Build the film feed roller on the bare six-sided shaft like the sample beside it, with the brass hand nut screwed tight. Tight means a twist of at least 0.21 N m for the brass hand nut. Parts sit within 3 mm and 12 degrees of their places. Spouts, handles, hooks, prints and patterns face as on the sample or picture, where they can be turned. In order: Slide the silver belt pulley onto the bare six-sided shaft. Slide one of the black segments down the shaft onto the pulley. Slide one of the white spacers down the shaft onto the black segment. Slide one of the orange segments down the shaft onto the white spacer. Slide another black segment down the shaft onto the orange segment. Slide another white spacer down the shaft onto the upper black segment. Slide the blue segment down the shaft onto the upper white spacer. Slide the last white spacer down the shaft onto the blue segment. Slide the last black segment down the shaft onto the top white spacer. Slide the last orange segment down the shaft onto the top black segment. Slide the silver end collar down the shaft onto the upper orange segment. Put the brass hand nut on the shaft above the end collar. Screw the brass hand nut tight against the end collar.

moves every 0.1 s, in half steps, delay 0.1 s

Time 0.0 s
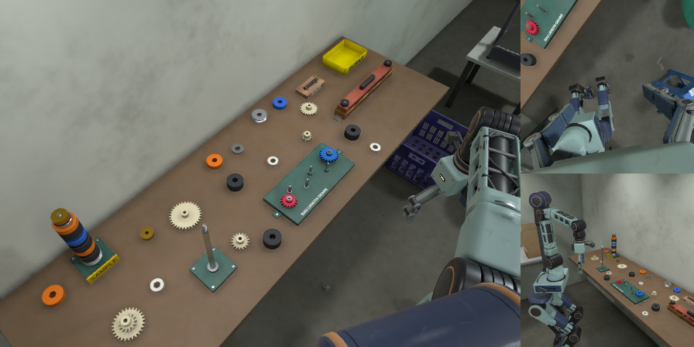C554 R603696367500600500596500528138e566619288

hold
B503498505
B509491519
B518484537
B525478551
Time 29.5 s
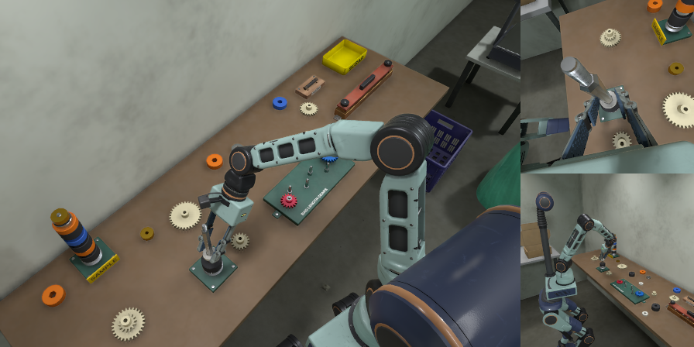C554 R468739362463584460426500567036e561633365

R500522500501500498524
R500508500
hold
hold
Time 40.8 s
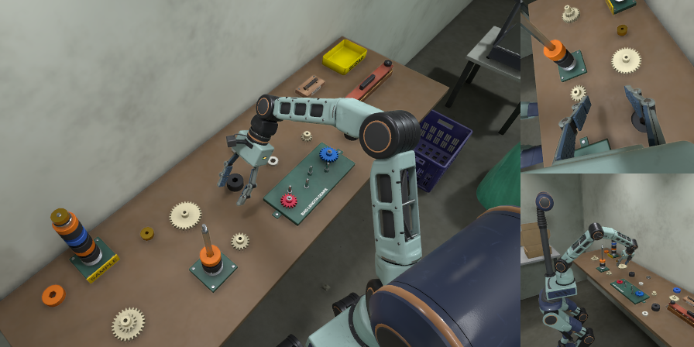C554 R480741414459584464434500575077e564646382

R514520591502500501500
R511522580
R508524555
R504522528
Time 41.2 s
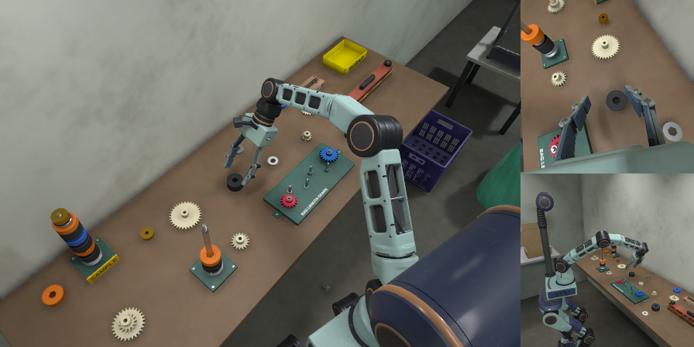C554 R484745434459584464434500575077e561660392

R501514510
hold
hold
hold
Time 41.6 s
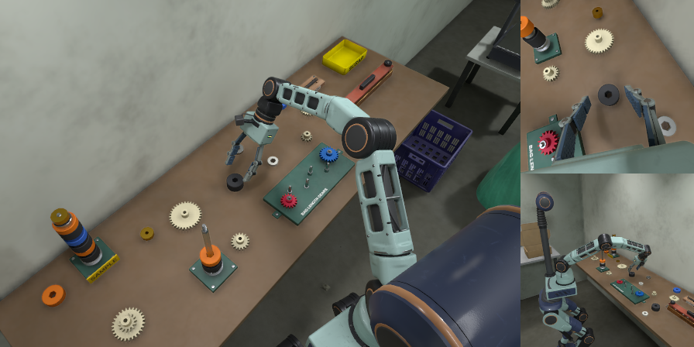C554 R484748438459584464434500575078e561664394

hold
R495512497
R491528492
R486548489
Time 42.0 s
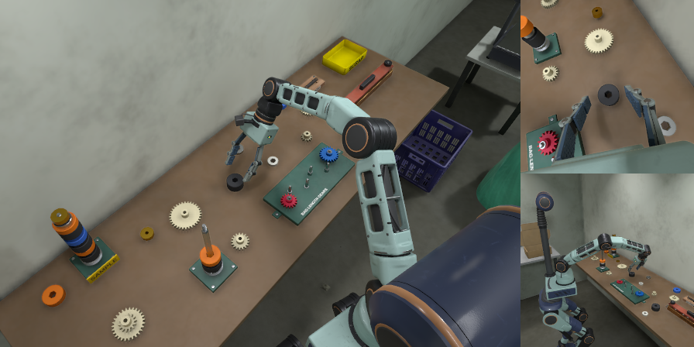C554 R484748438459584464434500576077e560664395

R485556486501500498466
R488544490
R493522496
R500506500
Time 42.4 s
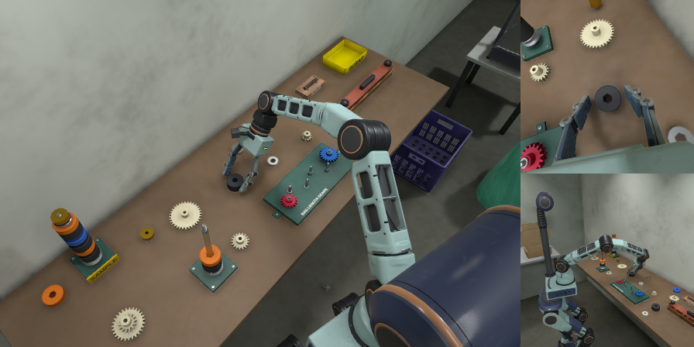C554 R481759435459584464434500575065e558667396

hold
hold
hold
hold
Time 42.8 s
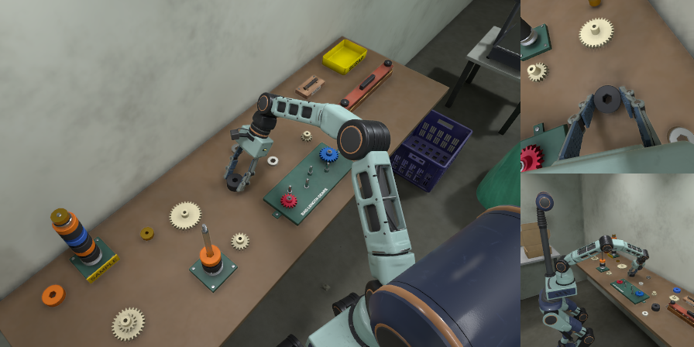C554 R481760435459584465434500575055e559667396

R500498500
R500486500
R499466497
R498438485
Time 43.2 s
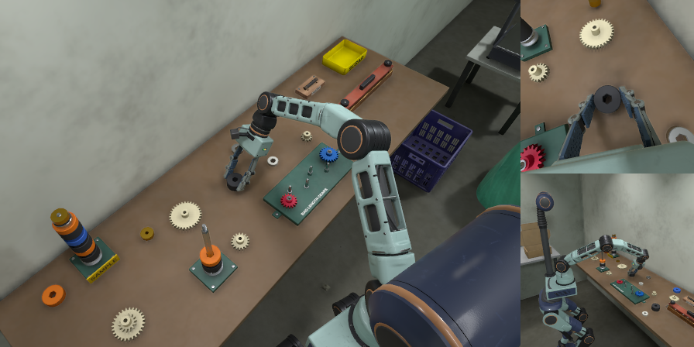C554 R481758435459584465434500576054e559667396

R495416471499498502500
R491410454499496502500
R490414441500492500500
R489416434500490500500
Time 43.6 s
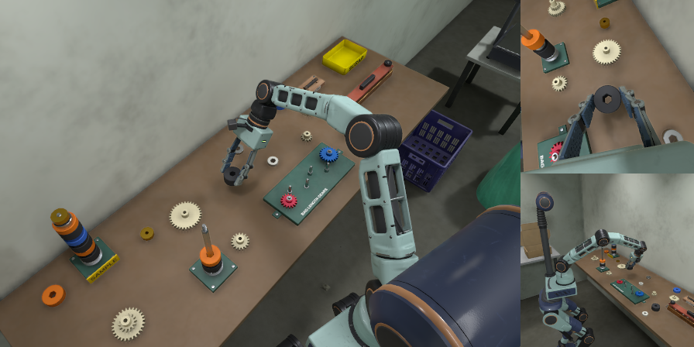C554 R479741428459584464433499574054e561657390

R488416436498490499500
R488414436497488501500
R488416436497488501500
R488416436500488500500
